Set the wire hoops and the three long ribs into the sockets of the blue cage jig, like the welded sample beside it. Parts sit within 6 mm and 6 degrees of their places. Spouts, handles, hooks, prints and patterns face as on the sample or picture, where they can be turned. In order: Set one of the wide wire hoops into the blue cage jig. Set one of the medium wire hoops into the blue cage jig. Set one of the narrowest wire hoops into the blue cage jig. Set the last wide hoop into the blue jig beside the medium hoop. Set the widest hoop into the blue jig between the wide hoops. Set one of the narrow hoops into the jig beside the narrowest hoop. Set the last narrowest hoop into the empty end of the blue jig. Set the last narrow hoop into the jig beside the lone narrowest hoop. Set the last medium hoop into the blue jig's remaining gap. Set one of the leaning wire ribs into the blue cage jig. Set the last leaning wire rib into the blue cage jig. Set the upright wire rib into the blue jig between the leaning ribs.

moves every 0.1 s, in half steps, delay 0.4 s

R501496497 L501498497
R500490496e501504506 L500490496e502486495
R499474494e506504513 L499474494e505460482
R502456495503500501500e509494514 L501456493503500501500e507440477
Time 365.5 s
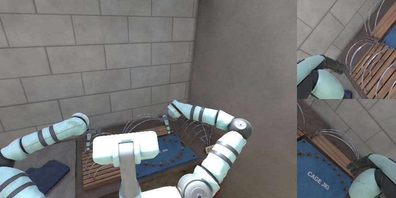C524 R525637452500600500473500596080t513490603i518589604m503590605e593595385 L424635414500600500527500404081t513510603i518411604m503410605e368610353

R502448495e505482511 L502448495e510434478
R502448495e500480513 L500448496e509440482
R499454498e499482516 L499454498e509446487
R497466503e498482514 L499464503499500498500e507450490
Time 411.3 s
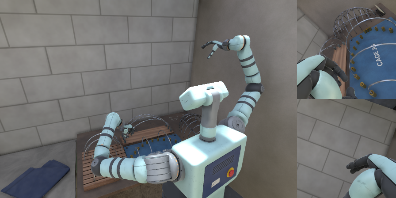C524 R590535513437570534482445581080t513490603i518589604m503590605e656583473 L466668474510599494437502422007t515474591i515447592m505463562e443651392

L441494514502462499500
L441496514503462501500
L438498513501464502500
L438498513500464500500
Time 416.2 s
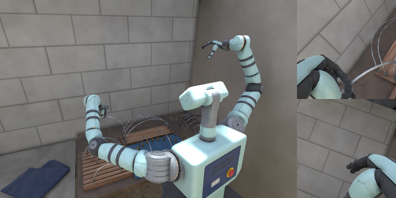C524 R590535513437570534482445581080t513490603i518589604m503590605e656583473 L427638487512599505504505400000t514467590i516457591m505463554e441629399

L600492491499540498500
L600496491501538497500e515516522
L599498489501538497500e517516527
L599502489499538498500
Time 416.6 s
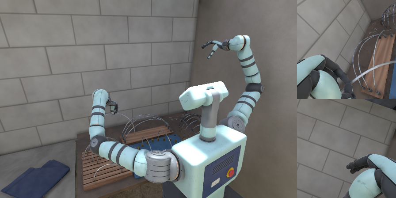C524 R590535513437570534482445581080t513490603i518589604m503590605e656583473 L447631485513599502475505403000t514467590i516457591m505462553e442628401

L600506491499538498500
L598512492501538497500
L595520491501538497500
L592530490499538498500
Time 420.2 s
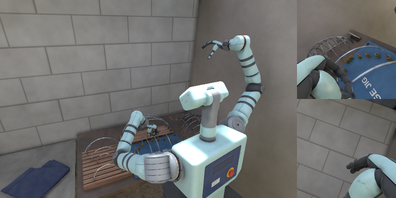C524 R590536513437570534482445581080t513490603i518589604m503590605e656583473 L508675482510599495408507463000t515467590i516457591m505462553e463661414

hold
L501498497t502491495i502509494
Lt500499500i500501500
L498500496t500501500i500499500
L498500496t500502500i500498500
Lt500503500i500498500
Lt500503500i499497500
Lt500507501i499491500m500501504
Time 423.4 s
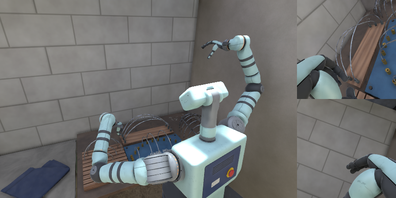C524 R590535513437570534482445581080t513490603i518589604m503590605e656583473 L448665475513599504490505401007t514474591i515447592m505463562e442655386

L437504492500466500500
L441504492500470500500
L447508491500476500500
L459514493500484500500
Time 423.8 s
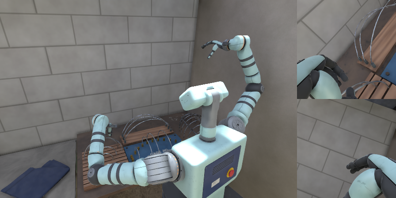C524 R590535513437570534482445581080t513490603i518589604m503590605e656583473 L434665474512599506515504401007t514474591i515447592m505463562e442655383

L476524496
L490526498
L497522497
L499512498
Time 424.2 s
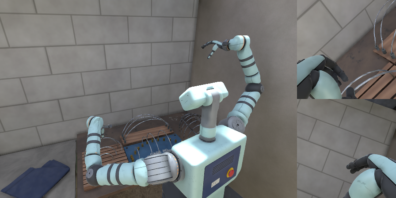C524 R590535513437570534482445581080t513490603i518589604m503590605e656583473 L422667472511599508534504406007t514474591i515447592m505463562e441654381

hold
L502498499
hold
hold
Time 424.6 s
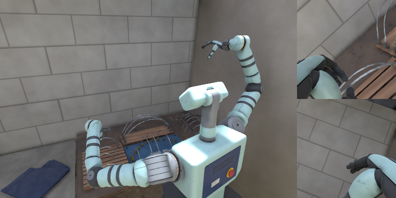C524 R590535513437570534482445581080t513490603i518589604m503590605e656583473 L419673472511599508536504407007t514474591i515447592m505463562e441656381

L499498498t500496500i500505500
L499500498
L499500498501500502500
Lt500497500i500505500
Li500505500
Lt500497500i501505500
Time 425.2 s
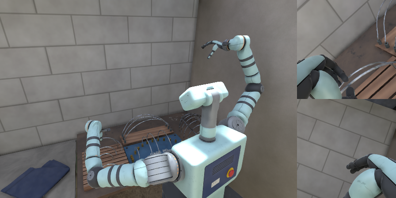C524 R590535513437570534482445581080t513490603i518589604m503590605e656583473 L419674472511599508536504407004t514473591i515449592m505463562e442657381

Lt500497500i500504500
Lt501497498i501503498
Lt502490493i502510492m500500498
Lt503483488i504516487m500500497
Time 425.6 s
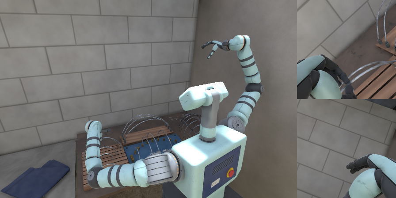C524 R590535513437570534482445581080t513490603i518589604m503590605e656583473 L419674472510599508536504407000t514469591i516455592m505463562e442657381

L501496497t503482488i504517487
L501486497m500500497
L501474497m500500497
L501458497500504500500t503482488
L501442497500510500500m500500497
L504422498500518500500
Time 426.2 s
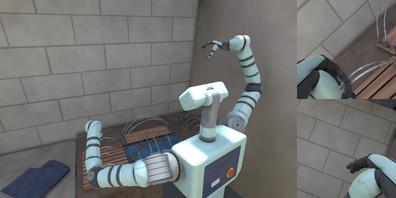C524 R590535513437570534482445581080t513490603i518589604m503590605e656583473 L419673472510599508536504407000t515467590i516457591m505463559e441656381

L506408499500526500500
L513400500502532499500m500500498e495446536
L523396502502534499500e499444540
L539400504500534500500
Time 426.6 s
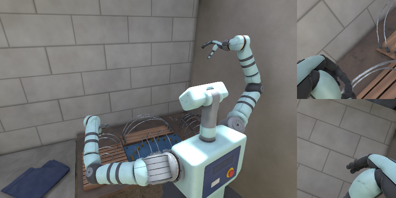C524 R590535513437570534482445581080t513490603i518589604m503590605e656583473 L419664472511599508531504405000t515467590i516457591m505463556e440652382

L557410504500534500500m500499498
L577434508500534500500
L593458510502536499500
L602480510502536499500
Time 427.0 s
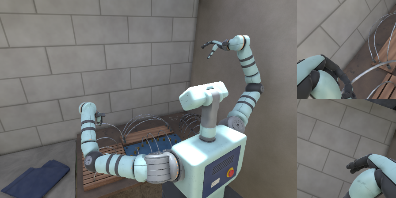C524 R590535513437570534482445581080t513490603i518589604m503590605e656583473 L423642473513599506507505400000t515467590i516457591m506463554e438640388

L604492511502534499500
L607498512499534498500e520510537
L607498512499534498500e524510542
L607498512501534497500e525506544
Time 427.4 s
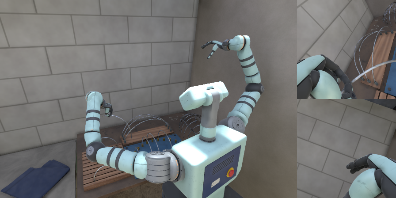C524 R590535513437570534482445581080t513490603i518589604m503590605e656583473 L443630476513599502477505403000t515467590i516457591m506462553e440632396

L605498513501534497500e527504545
L604502511501536497500e533506547
L604502511502536499500e538506549
L604508511502534499500e543512550
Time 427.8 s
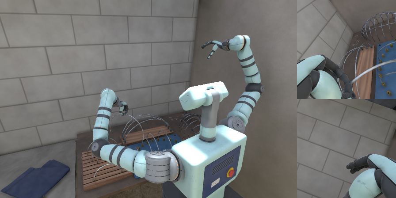C524 R590535513437570534482445581080t513490603i518589604m503590605e656583473 L464629479513599499455505411000t515467590i516457591m506462552e443633402

L604516511501534497500
L600528511499534498500
L595538509500534500500
L583552508502534499500
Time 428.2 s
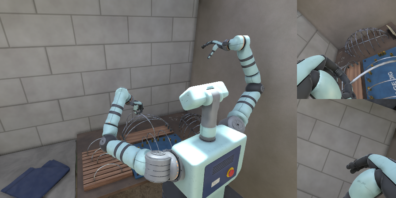C524 R590535513437570534482445581080t513490603i518589604m503590605e656583473 L487630482513599496433506426000t515467590i516457591m506462552e450634412

L571568505502534499500
L550578503502528499500e547558516
L529582502501522497500e539560504
L513572499e524550495
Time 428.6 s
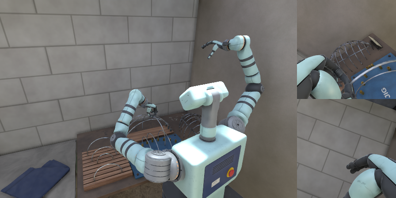C524 R590536513437570534482445581080t513490603i518589604m503590605e656583473 L509638485512599493416506446000t515467590i516457591m506462552e460638422

L503558497e515540491
L500542496501500502500
L500524496
L499510498
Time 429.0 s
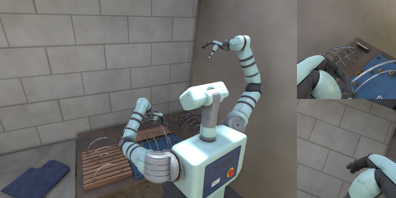C524 R590535513437570534482445581080t513490603i518589604m503590605e656583473 L519656487511599491407507464000t515467590i516457591m506462552e470649426

L499500498
hold
hold
hold
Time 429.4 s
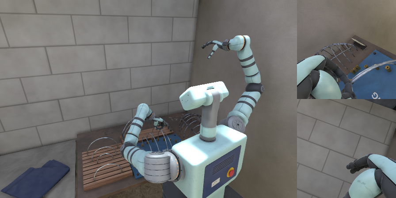C524 R590535513437570534482445581080t513490603i518589604m503590605e656583473 L519665487511599491407507464000t515467590i516457591m506462552e472656424

hold
L498496496
hold
L498498496
hold
L498496496
hold
L501500497
L503504497502502499500
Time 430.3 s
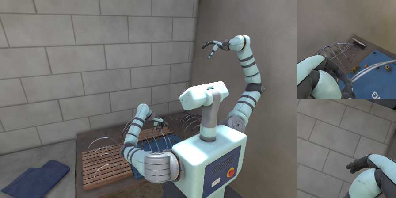C524 R590536513437570534482445581080t513490603i518589604m503590605e656583473 L519665487511599491407507464000t515467590i516457591m506462552e472656423

L503506497
L501506497503502501500
L501506497
L501504497
L499504498
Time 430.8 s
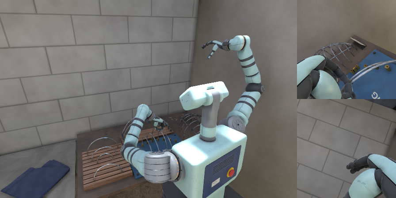C524 R590536513437570534482445581080t513490603i518589604m503590605e656583473 L520666487511599491407507465000t515467590i516457591m506462552e472658423

L498506496
L498508496
L496510495
L496512495
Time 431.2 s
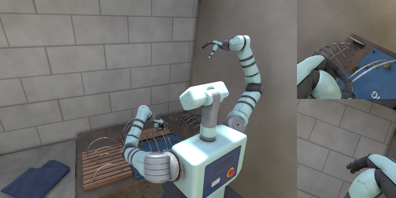C524 R590536513437570534482445581080t513490603i518589604m503590605e656583473 L520668487510599492406507466000t515467590i516457591m506462552e473658423

L498514496
L501512497
L501510497
L498506496
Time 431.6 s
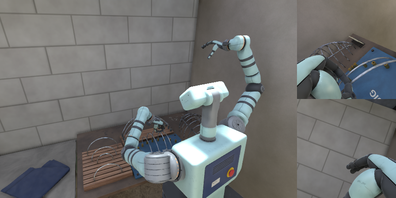C524 R590536513437570534482445581080t513490603i518589604m503590605e656583473 L519671487510599492406507466000t515467590i516457591m506462552e473660422

hold
hold
hold
L501500497t502491495i502509494
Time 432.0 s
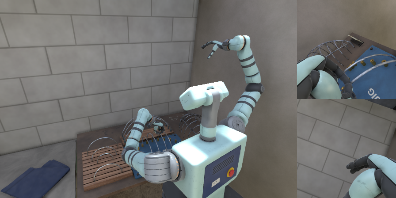C524 R590536513437570534482445581080t513490603i518589604m503590605e656583473 L519674487510599492406507466000t515467590i516457591m506462552e474662421

Lt500499500i500501500
Lt500501500i500499500
Lt500502500i500498500
L498500496t500502500i500498500
Lt500503500i499497500
L498496496t500508502i499491500m500501504
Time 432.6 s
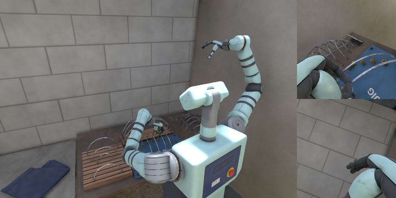C524 R590536513437570534482445581080t513490603i518589604m503590605e656583473 L519674487510599492406507466000t515468590i516457592m506462552e474662421

L498490496t500508501i499491500m500502506
L498478496t500504500i499494500m500501507
L496470495t500499499i500499500m500500505
L475468489501488497500m500500504e483496492
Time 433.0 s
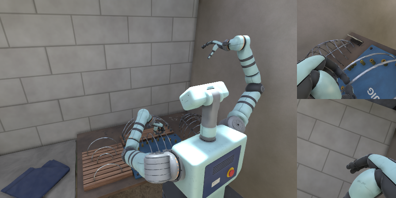C524 R590536513437570534482445581080t513490603i518589604m503590605e656583473 L519674486510599492406507466002t514471590i515452592m506462553e474662421

L451470485502476495500e469508475
L433478480503470492500e459516459
L423486476505466491500e457520450
L418492476506464493500e460522443
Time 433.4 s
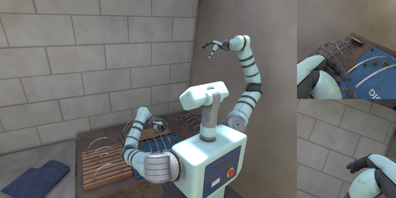C524 R590536513437570534482445581080t513490603i518589604m503590605e656583473 L517669486511599493408508462007t514475590i515447591m506464560e471660421

L418494476506464493500e465522444
L421494477506464493500m500499501e470522445
L421496477506464493500e475522446
L419498478506464495500e479520446
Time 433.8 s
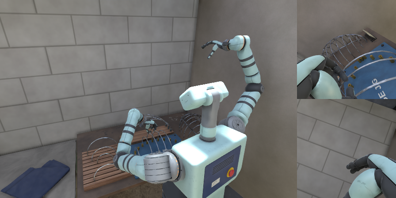C524 R590535513437570534482445581080t513490603i518589604m503590605e656583473 L503666482517598499419514443006t514474590i515447591m506464562e464663413

L421498477506462495500e485520448
L421498477506464495500e488520450
L421498477507464497500e492518453
L423498476507464497500e496518453
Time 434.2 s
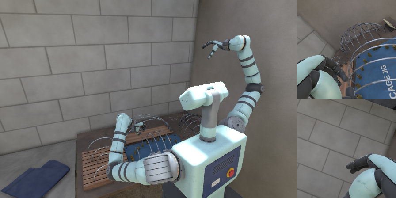C524 R590536513437570534482445581080t513490603i518589604m503590605e656583473 L486666478522597509439521424006t514474590i515447591m506463562e457669400

L423498476507464497500e499518456
L423500476508464498500
L423502476509464500500
L424504478509462500500
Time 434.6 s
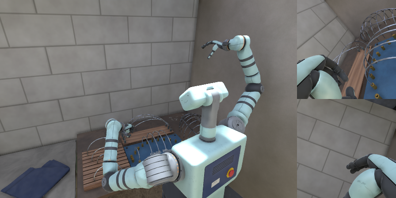C524 R590535513437570534482445581080t513490603i518589604m503590605e656583473 L466666473521595522466528410006t514474590i515447591m506463563e454674386

L424506478509462500500e514522474
L424510478509464500500e519524480
L426516479509464500500
L432522481510464502500
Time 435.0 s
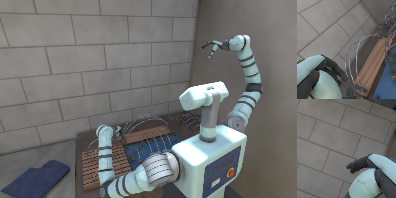C524 R590535513437570534482445581080t513490603i518589604m503590605e656583473 L448666468514593533493534406006t514474590i515447591m506463563e455677377

L439528482508466503500
L453536484505472502500
L467544491505478502500
L481544498e531524501
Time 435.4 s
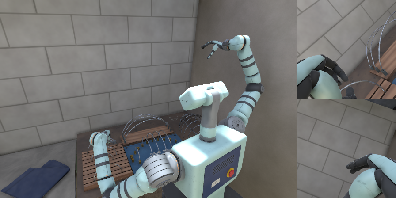C524 R590535513437570534482445581080t513490603i518589604m503590605e656583473 L433669465505591541516540410006t514474590i515447591m506463563e458681373

L494542501
L498532505
L498518505
L501506502
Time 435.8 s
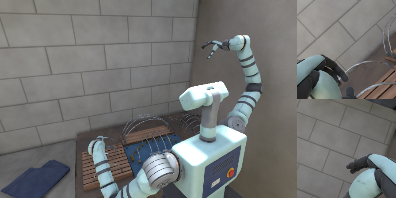C524 R590535513437570534482445581080t513490603i518589604m503590605e656583473 L423678462496589545532544416006t514474590i515447591m506463563e464687370

L502500499
hold
hold
hold
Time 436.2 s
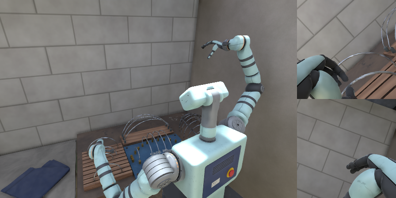C524 R590535513437570534482445581080t513490603i518589604m503590605e656583473 L422685463496589545532544416006t514474590i515447591m506463563e467689371

hold
L502498499
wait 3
L500498500500498500500t500496500i500505500
L498498501
hold
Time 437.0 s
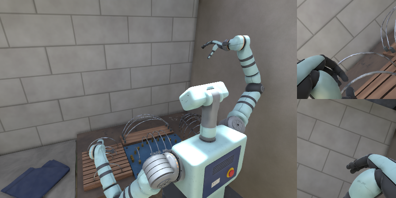C524 R590535513437570534482445581080t513490603i518589604m503590605e656583473 L423685464496589545532544416006t514474590i515447591m506463563e467689371

L499498498t500497500i500505500
Li500505500
Lt500498500
Lt500497500i500502500
Lt501497498i501504497m500500499
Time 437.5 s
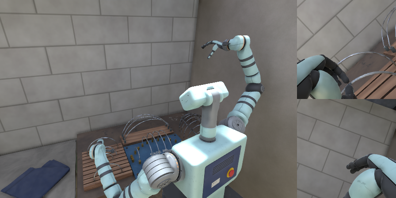C524 R590535513437570534482445581080t513490603i518589604m503590605e656583473 L422685464495589545532544416000t514470590i515451592m506463563e468689371

Lt502490494i503510493m500500497
Lt503484489i504516487
L501496497t503483489i504516488m500500497
L501488497t503482489i504517488m500500497
L501476497
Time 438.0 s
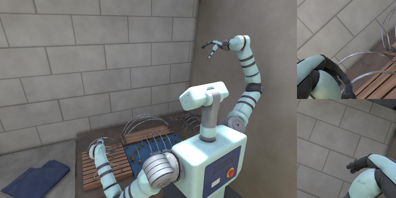C524 R590535513437570534482445581080t513490603i518589604m503590605e656583473 L422685464495589545532544416000t515468590i516455591m506463562e468689371

L501466497500508500500i504517487m500500497
L499460498500514500500t503482487
L502452499500522500500
L506446499502530499500i504517486m500500498
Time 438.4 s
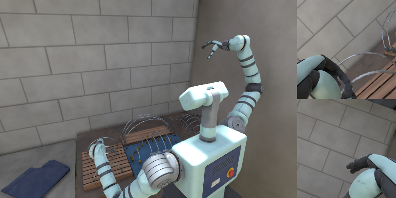C524 R590535513437570534482445581080t513490603i518589604m503590605e656583473 L422684464495589545532544416000t515467590i516456591m506463558e467689371

L518444501502534499500e463464511
L529446502500534500500e469468514
L544454504500536500500m500500498
L554464506500536500500
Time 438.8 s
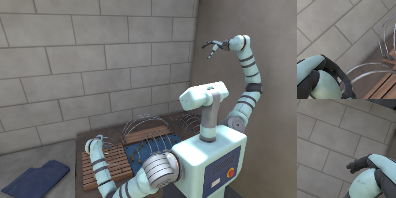C524 R590535513437570534482445581080t513490603i518589604m503590605e656583473 L423675464501589545521544413000t515467590i516457592m506463556e461684371

L556474507500536500500
L559482508502538499500
L561488507502538499500
L562490506499536498500e501492526
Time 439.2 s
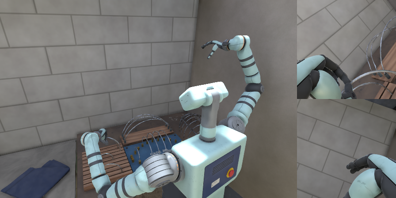C524 R590535513437570534482445581080t513490603i518589604m503590605e656583473 L431665465513589543497544410000t515467590i516457592m506463554e454677373

L563494508499536498500
L563496508500536500500
L563496508500536500500
L561496509502538499500
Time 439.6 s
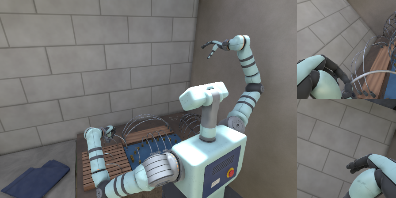C524 R590535513437570534482445581080t513490603i518589604m503590605e656583473 L444661467525589538472544415000t515467590i516457592m506463553e451673377

L561498509501538497500
L561500509499536498500
L561504507500536500500
L561506507500536500500e517496541
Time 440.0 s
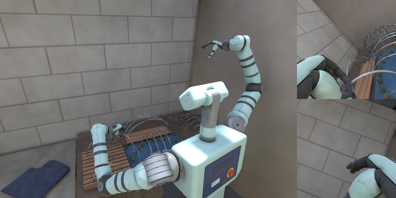C524 R590535513437570534482445581080t513490603i518589604m503590605e656583473 L460661470535589529447545428000t515467590i516457592m506463553e452671384

L561510507500536500500
L559514508500534500500
L552520507500532500500
L542528505502530499500
